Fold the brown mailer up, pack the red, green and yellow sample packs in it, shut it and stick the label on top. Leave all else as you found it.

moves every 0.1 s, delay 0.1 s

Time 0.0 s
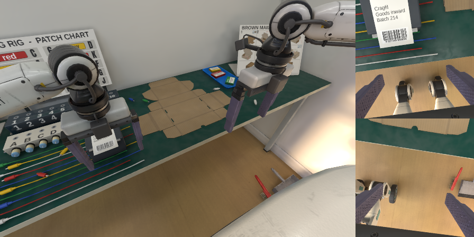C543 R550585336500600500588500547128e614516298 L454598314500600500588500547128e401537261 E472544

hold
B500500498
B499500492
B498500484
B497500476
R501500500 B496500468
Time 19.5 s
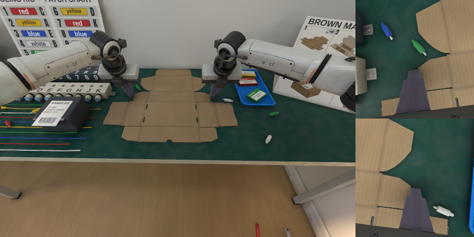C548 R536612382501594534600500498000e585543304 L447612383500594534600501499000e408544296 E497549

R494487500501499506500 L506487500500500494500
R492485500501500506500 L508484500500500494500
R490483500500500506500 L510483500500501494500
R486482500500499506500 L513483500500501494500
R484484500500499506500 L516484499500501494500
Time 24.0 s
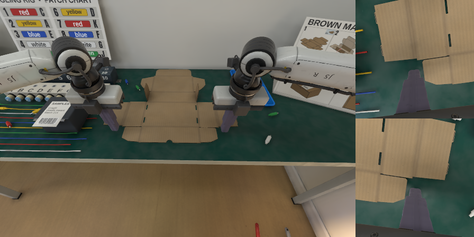C548 R537607332500600509600500499000e605539293 L444607334500600509600500498000e384540281 E497549

R499519501 L502519500
R499518500 L502518500
R499512500 L502511500
R496505500 L504505500
R493503500 L507504500
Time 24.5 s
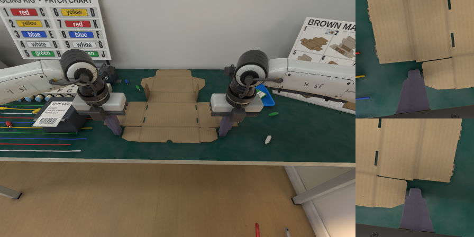C548 R537613333500600509600500499000e604542294 L444613334500600509600501499000e385543282 E497549

R491503500 L510504500
R490502500 L511503500
R493500500500500502500 L508500500500500498500
R495496500500500503500 L505497500500500496500
R495491500500500505500 L505492500500501495500
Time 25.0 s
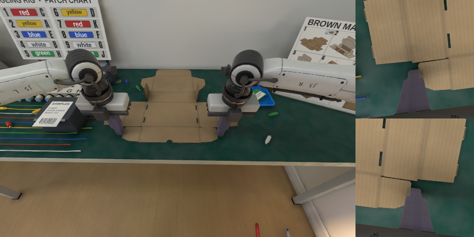C548 R535613332500600509600500499000e602542295 L446613334500600509600501499000e387543283 E497549

R494487500500500506500 L506487500500501494500
R492485500500500506500 L508484500500500494500
R490484500500499506500 L510484500500500494500
R487483500500499506500 L513483500500501494500
R484484500500500506500 L516484500500501494500
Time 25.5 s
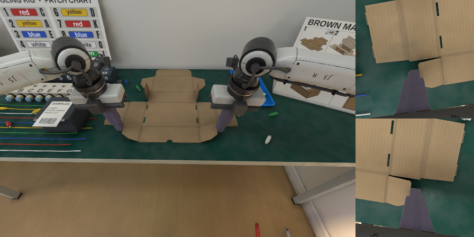C548 R533606332492599508600508499000e605540293 L449606334508599509600492499000e385542281 E497549

R481487501500500507500 L519487500500500493500
R480490501501500508500 L520490500500500492500
R480492500500500507500 L520493499500500493500
R480494500500500506500 L520495499500500494500
R480497500500500506500 L521498500500500494500
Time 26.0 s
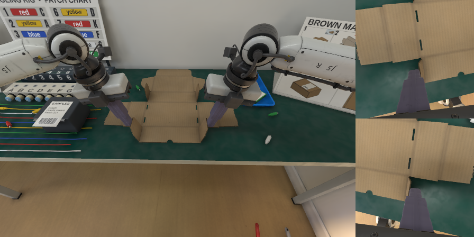C548 R523600333481598509598519499000e604539294 L458600333519598508598481498000e385541282 E497549

R480500500500500507500 L521500500500500494500
R480504501500500506500 L520503500500500494500
R480507501500500505500 L519506500500500494500
R482510500500500505500 L517511500500500495500
R484513500501500505500 L516514500500500496500
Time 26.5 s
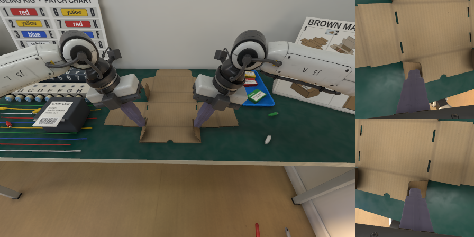C548 R512602333471595508596529499000e601542296 L469601333530595508596470498000e388544284 E497549

R488517500501500504500 L512518500500500496500
R492520500500500503500 L508519500500500497500e501508500
R496517500e499506500 L504517500e500505500
R499511500 L502511500
R500505501
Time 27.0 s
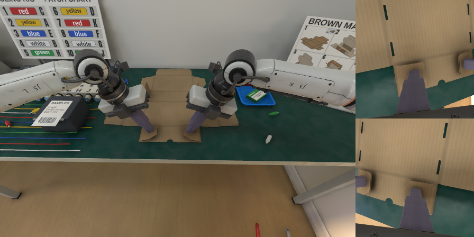C548 R507609333466594509594534499000e599546296 L474609333534594508594466498000e389547285 E497549

L499502500
hold
hold
R504491500500500497500 L496491500500500503500
R508481500500500494500 L492481500500500506500
R513474500500500492500 L486474501500500508500
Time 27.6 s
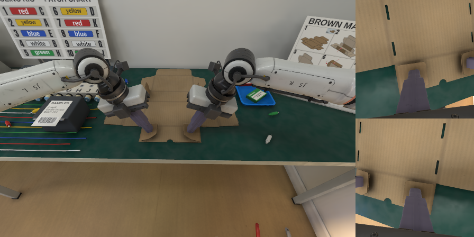C548 R509607333469595509595532499000e599546297 L473607333531595508595469498000e390547285 E497549

R521474499500500491500 L479474501500500509500
R529478500500500490500 L472478500500500509500
R533485500500500490500 L467485500500500509500
R532492500499500492500 L467492502500500508500
R531499503499499494540 L469498505499500507540
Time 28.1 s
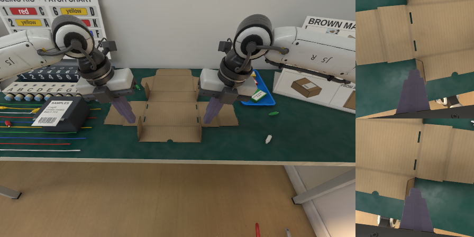C548 R523596333485598509599515499000e600537296 L459596334516598509599484498000e388538285 E497549

R531506514498499496540 L470506515498500505540
R530512525497500497540 L471512525498500503540
R530516532497500498540 L471516533497500502540
R530517535497500499540 L471517537496501501540
R531517537496500499537 L471518537496501501533
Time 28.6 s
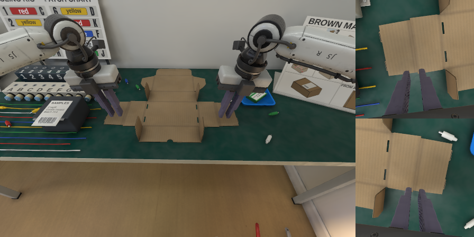C548 R539601344491599504600510499025e604538294 L443601346509599504600491499030e388539284 E497549

R529516535497500498500 L472517535497500502500
R518511521 L483510522
R506504507500500499500 L495503507
hold
hold
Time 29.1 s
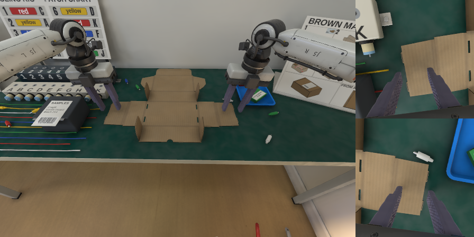C548 R549607356492600499600508499052e600540296 L433607357508600499600492498052e395541290 E497549

L500500501
hold
R500504500 L501505500
R500513500 L502514500
R501518501 L503518500
R500514501 L502514500
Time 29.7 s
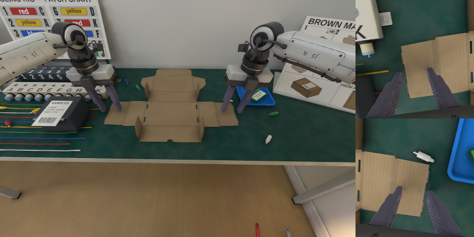C548 R549609356492600500600508499052e600541296 L433609357508600500600492499052e395542290 E497549

R498507500 L502507500
R495505500 L504505500
R493505500 L506505500
R490504500 L508505500
R489499499500499503500 L510500500
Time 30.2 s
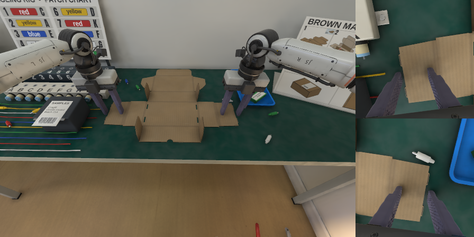C548 R549612356494600500600506498053e599543297 L434612358506600500600494499053e396544291 E497549

R492491500e501493500 L509492500500500497500
R498488500500500504500 L504488500500500496500e497492499
R501493499500500504500 L499493500500501496500e495496496
R503503500500500503500 L497503500500500497500e496503497
R503510500 L497511500e497506497
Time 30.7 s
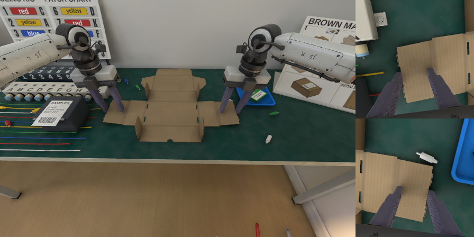C548 R548609356491600500600509499052e600541297 L435609357509600500600491498052e396542290 E497549

R499510500 L500509500500500499500e499503499
R495505500 L505504500
R492499500 L507500500
R492492500 L508493500
R493482500500500502500 L507483500
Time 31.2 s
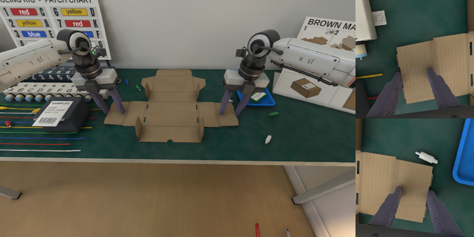C548 R548612356491600500600509499053e600542297 L435612357509600500600491499053e396543290 E497549

R491473500500499503500 L509473500500501497500
R488469500500499504500 L513468500500501495500
R486467500500500505500 L515467500500500495500
R481465500500500506500 L520465500500500495500
R476465501500500506500 L525464499500500494500
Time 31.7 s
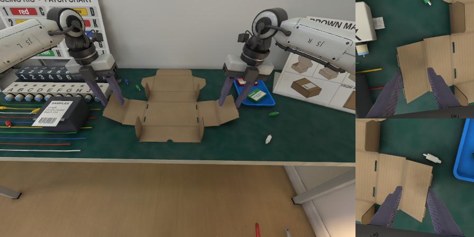C548 R544598356487599500599513499052e599537297 L439599357513599500599487499053e396538291 E497549

R470466501501500506500 L530466499500500493500
R465468500501500507500 L534469499500500493500
R461473500500500508500 L539473500500501492500
R459479501500500509500 L541479500500500491500
R460485501500500509500 L541486500500500491500
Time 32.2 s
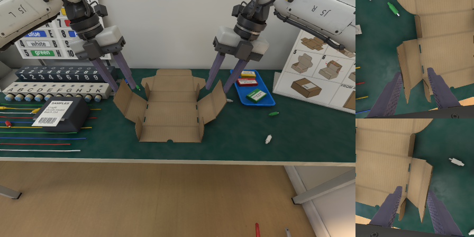C548 R528581356476597500597524499052e592531301 L455581357525597500597475499052e402532294 E497549

R463492501500500508500 L538492499500500492500
R468497501500500507500 L532497499500500493500
R474500500500500506500 L525500500500500494500
R483501500500500505500 L517501500500500496500
R493501500
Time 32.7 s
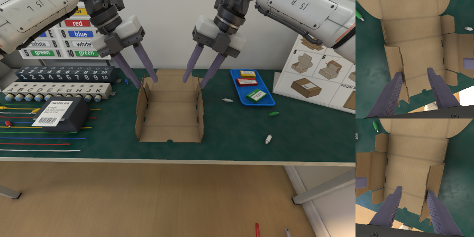C548 R509577356463593500593537499052e585532304 L474577357537593499593463499052e408533297 E497549

hold
hold
hold
L500500500
hold
L499501500
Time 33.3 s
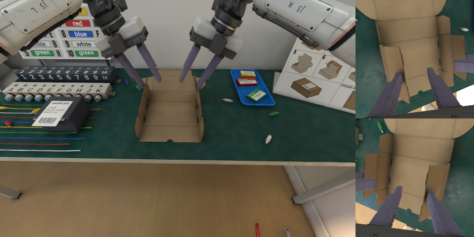C548 R507577356461592500592539499052e584533304 L476577357539592500592461499052e409533297 E497549

hold
hold
hold
R514499500500500497500 L486499501500500503500
R529499500500500494500 L470499501500500506500
R539503500500500492500 L460503501500500507500
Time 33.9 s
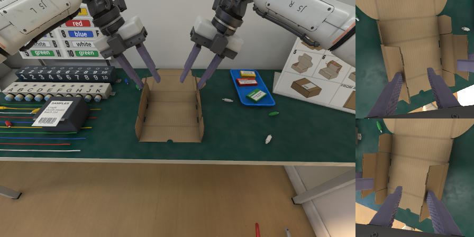C548 R509577356462593500593538499052e585532304 L473577357537593499593463499052e408533296 E497549

R543509499500500491500 L457508500500500508500
R540511499500500492500 L460510500500500508500
R533509500500500494500 L468509500500500507500
R522503499500499496500 L478503499
R509498500500500499460 L489497495500500501460
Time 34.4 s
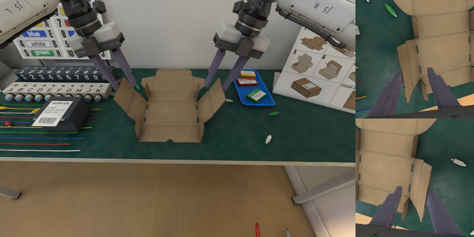C548 R530581356475597501597525499052e594532300 L453581357524597500597476499052e401532293 E497549

R486501502501500502460 L506499484501500499460
R465510503502501504460 L523506472501500497460
R453519504502501505500e481508510 L532511464501500496500e483507489
R453524505502500507460e483511508 L536512462501499495461
R458530505502500508472 L538514464500499494500
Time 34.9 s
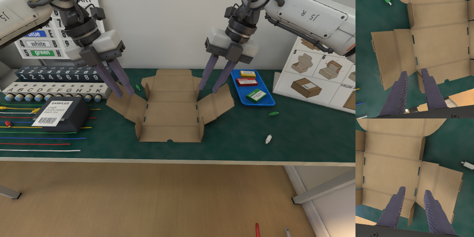C548 R520585357472596502596528499028e590534302 L458583346526596502596474498018e393534288 E497549

R462538505502501508500 L539518467500500493500
R464542506502501508500 L540522470500500493500
R468540505502501507500 L541524473500500492500
R481525503 L542526475499501491500
R494509502501500502500 L542528476499501491500
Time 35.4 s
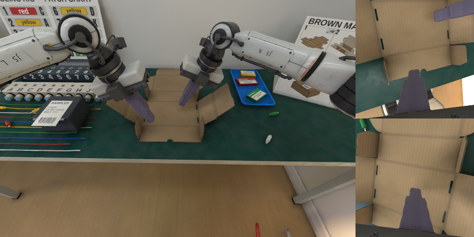C548 R499604360459591505591541499000e581546305 L480593329537593504593463499000e391541287 E497549

L542528477500500492500
L539525479500500492500
L523515487
L507505495500500498500
hold
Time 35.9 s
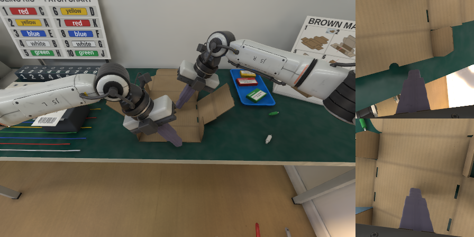C548 R498607360458590506591542499000e581547305 L499606317549587503587451499000e396552289 E497549

hold
hold
L500500501
R500504500 L500505501
R500513500 L500513501
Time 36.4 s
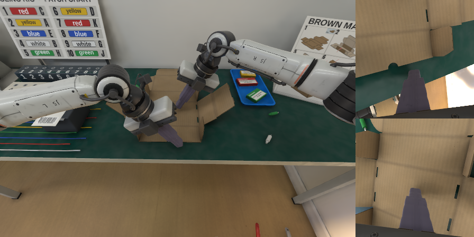C548 R498607360458590506591542499000e581547305 L500606317550587503587450499000e396552289 E497549

R500517500 L500516502
R500515500 L500513501
R500510500 L500507502
R500511500 L500504506
R500511500 L500504508
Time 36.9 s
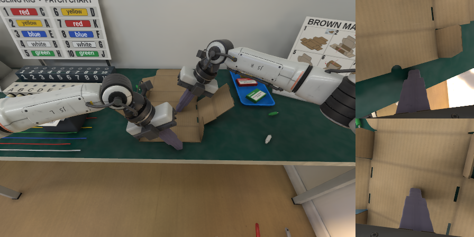C548 R498611361457590507590543500000e581550305 L500612319550586502586450498000e396555289 E497549

R500511499 L500504511
L500504512
R500511498 L500503512
L500502511
L500499509
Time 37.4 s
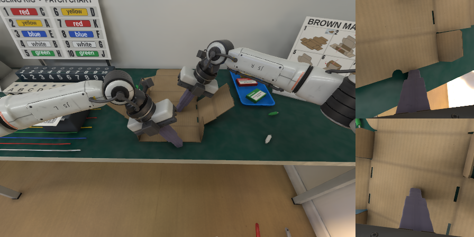C548 R498611361457590507590543500000e581550305 L500612321550587501587450499000e397555290 E497549

L500495509
L500491509
L500487510e500490502
L500484511
R500511498498500499500 L500483513
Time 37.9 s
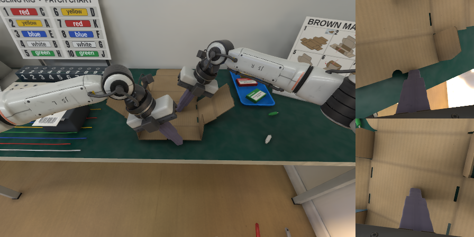C548 R498612361457590507590543500000e581550305 L500608321550587500587450499000e398554290 E497549

L500482514
L500482518
L500484520
L500487522
L500491522
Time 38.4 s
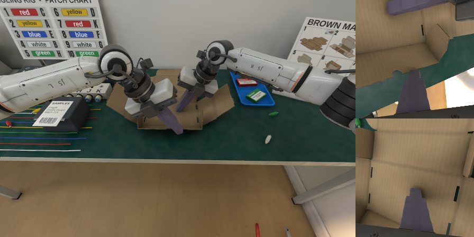C548 R498612361457590507590543500000e581550305 L500599327550587501587450499000e399549292 E497549

L500495522
L500499521
L500502520
L500504517
L500505512
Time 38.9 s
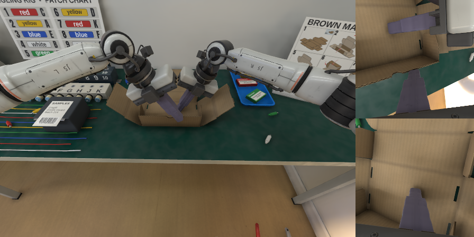C548 R498612361457590507590543500000e581550305 L500596336550586502586450498000e403547294 E497549

hold
hold
hold
R501490502499500499500
R503470508500501498500
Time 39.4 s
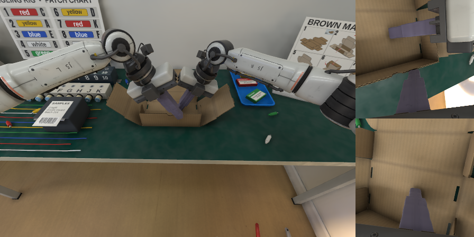C548 R498611361457590506590543499000e581550305 L500595337550586503586450498000e404547295 E497549

R507461521504502496500
R514468530508503493500
R521477539511504490500
R525483543512504489500
R529490544512504489500
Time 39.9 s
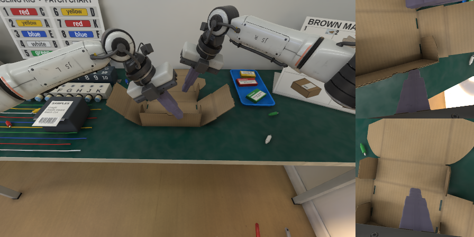C548 R505595375470593520595531499000e577539307 L500595337551586503586449498000e404547294 E497549

R532497542512504490500
R528511532510503493500
R520520520507501495500
R511517509504501497500
R503507503
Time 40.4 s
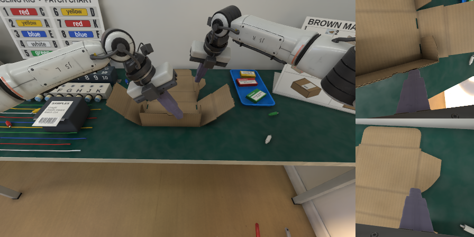C548 R519598392484592537598518499000e575538307 L500595337551586503586449498000e404547294 E497549

hold
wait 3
R501501501
hold
R500502501
hold
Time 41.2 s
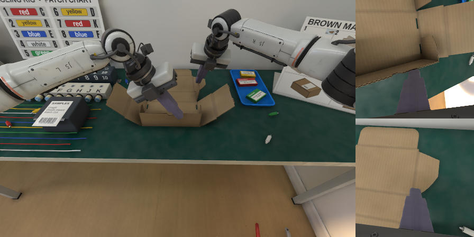C548 R519599392484591538598517499000e575538307 L500595337551586503586449498000e404547294 E497549

hold
R500501498
R500501496
R500501495
R500501495
